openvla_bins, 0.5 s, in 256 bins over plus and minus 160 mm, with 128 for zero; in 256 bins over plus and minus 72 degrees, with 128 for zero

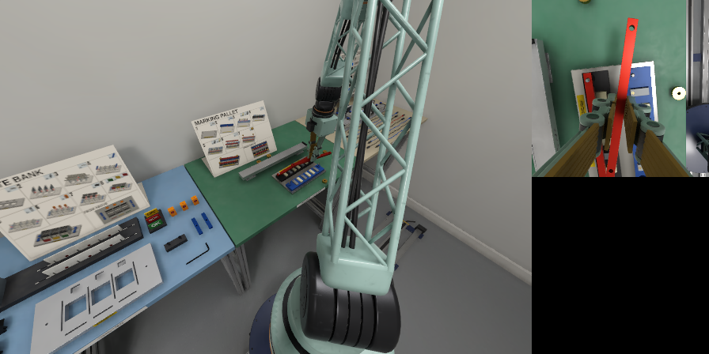R 243 -109 964, 1 68 73, 41 67 -62, 13. Camera 717, 0 -70 -72

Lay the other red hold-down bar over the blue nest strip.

102 168 107 128 112 112 0
